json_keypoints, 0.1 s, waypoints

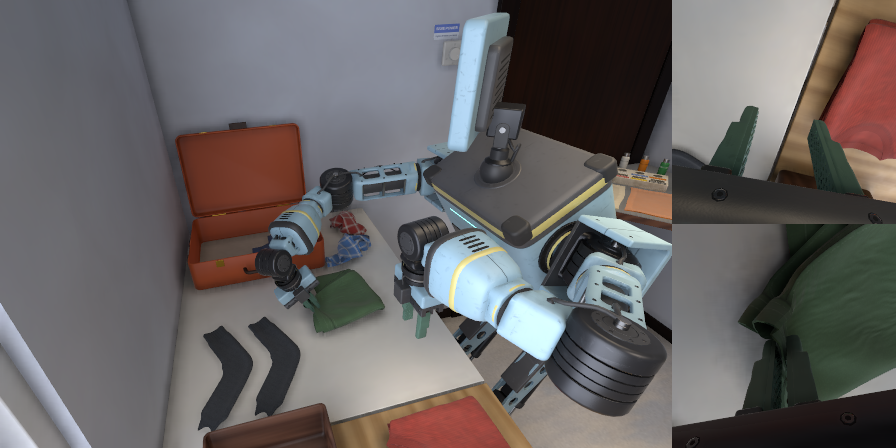R 533 -162 35, -47 -5 -88, -88 -11 47, 7. L 395 140 196, 0 -1 -100, 0 100 -1, 44. Base. Camera 720 636 773, -27 -82 -50, -94 33 -3
{"right": {"points": [588.7, -155.6, 140.6, 544.4, -160.6, 28.3, 521.2, -163.6, 40.7]}, "left": {"points": [394.5, 140.9, 316.4, 395.1, 171.9, 196.2, 395.1, 107.9, 196.7]}, "base": [0.0, 0.0, 0.000]}

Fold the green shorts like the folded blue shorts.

{"right": {"points": [589.1, -152.9, 140.5, 544.9, -158.7, 28.3, 522.0, -161.8, 40.6]}, "left": {"points": [393.8, 140.6, 316.4, 394.2, 171.7, 196.2, 394.4, 107.7, 196.7]}, "base": [-0.1, 0.1, 0.000]}
